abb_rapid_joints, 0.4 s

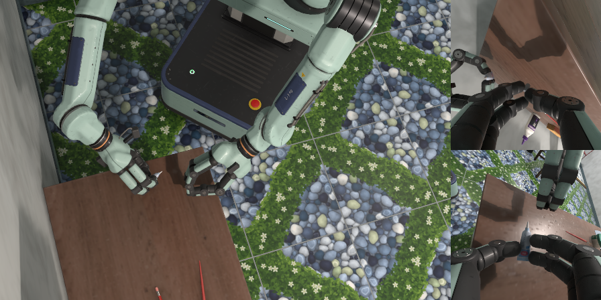R joints 1 74 12 46 -5 71 -76, 776 39 56, -2 71 -71, 63 56 54, 11, tips 0 -19 159, 15 15 160, -15 15 160. L joints -1 45 -11 110 -42 -31 -26, 740 154 67, 67 -41 -62, 0 83 -55, 0, tips 0 9 175, 15 -10 178, -15 -6 176. Torso joints 456. Camera 1221 328 1697, -35 -9 -93, -46 88 9
T_ROB_R: MoveAbsJ [0.8,74.4,12.2,46.0,-4.6,71.5,-76.0], vmax, fine, tool0;
T_ROB_R: g_MoveTo 11.2;
T_ROB_R: Set_thumb [0.0,-18.8,159.1];
T_ROB_R: Set_index [15.2,14.7,160.0];
T_ROB_R: Set_middle [-15.2,15.1,160.3];
T_ROB_L: MoveAbsJ [-1.4,45.5,-11.3,109.8,-41.8,-31.5,-25.5], vmax, fine, tool0;
T_ROB_L: g_MoveTo 0.0;
T_ROB_L: Set_thumb [0.0,9.0,174.9];
T_ROB_L: Set_index [15.2,-10.4,177.6];
T_ROB_L: Set_middle [-15.2,-6.2,176.0];
Set_torso [455.6];

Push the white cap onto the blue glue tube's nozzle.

T_ROB_R: MoveAbsJ [-1.9,77.7,11.9,41.2,-4.7,72.1,-74.1], vmax, fine, tool0;
T_ROB_R: g_MoveTo 0.0;
T_ROB_R: Set_thumb [0.0,-9.8,154.0];
T_ROB_R: Set_index [15.2,6.8,156.0];
T_ROB_R: Set_middle [-15.2,7.6,156.3];
T_ROB_L: MoveAbsJ [11.7,49.3,-1.0,116.5,-25.3,-59.4,-37.3], vmax, fine, tool0;
T_ROB_L: Set_thumb [0.0,5.4,173.4];
T_ROB_L: Set_index [15.2,-5.5,175.4];
T_ROB_L: Set_middle [-15.2,-6.2,175.7];
